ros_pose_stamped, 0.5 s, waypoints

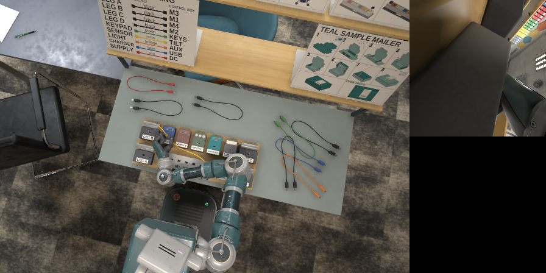R 466 158 933, 94 -23 -24, 23 97 -1, 0, tips 17 36 105, 19 56 108, 7 46 62, -10 43 56, -22 42 50. Base. Camera 294 -72 2155, 16 4 -99, 22 -98 -1
pose: {position: {x: 0.4658, y: 0.1576, z: 0.9326}, orientation: {x: 0.089, y: 0.784, z: -0.078, w: 0.610}}
gripper: {position: 0.0000}
thumb: {thumb_x: 0.0168, thumb_y: 0.0364, thumb_z: 0.1051}
index: {index_x: 0.0185, index_y: 0.0563, index_z: 0.1078}
middle: {middle_x: 0.0066, middle_y: 0.0456, middle_z: 0.0619}
ring: {ring_x: -0.0101, ring_y: 0.0434, ring_z: 0.0558}
little: {little_x: -0.0219, little_y: 0.0418, little_z: 0.0505}
base: {forward: 0.0000, left: 0.0000, turn_left: 0.000}

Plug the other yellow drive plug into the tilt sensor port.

pose: {position: {x: 0.4639, y: 0.1544, z: 0.9173}, orientation: {x: 0.085, y: 0.785, z: -0.083, w: 0.607}}
thumb: {thumb_x: 0.0206, thumb_y: 0.0575, thumb_z: 0.0910}
index: {index_x: 0.0242, index_y: 0.0347, index_z: 0.0916}
middle: {middle_x: 0.0066, middle_y: 0.0455, middle_z: 0.0620}
ring: {ring_x: -0.0102, ring_y: 0.0434, ring_z: 0.0557}
little: {little_x: -0.0222, little_y: 0.0416, little_z: 0.0507}
base: {forward: 0.0000, left: -0.0001, turn_left: -0.001}
